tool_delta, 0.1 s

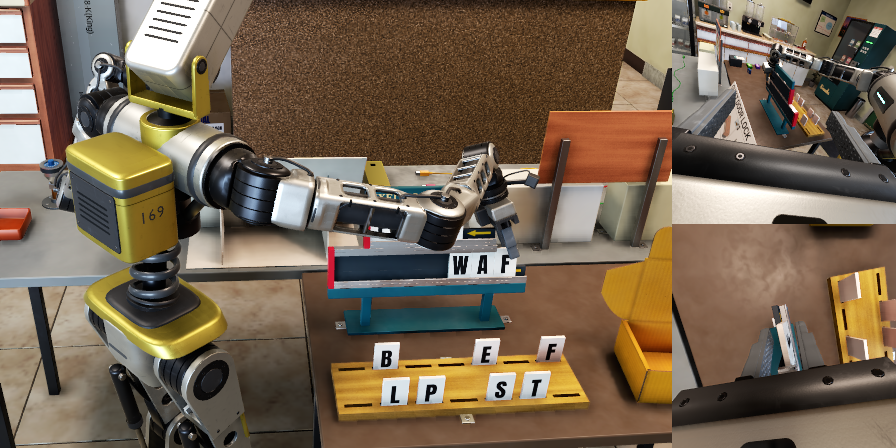R 393 828 1353, 39 91 -16, 11 -21 -97, 29. L -287 582 1571, 93 7 -35, -35 -8 -94, 110. Base. Camera 1804, 2 50 87, 100 -4 0

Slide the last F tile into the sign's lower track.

R509501482 L500500500 B500500500
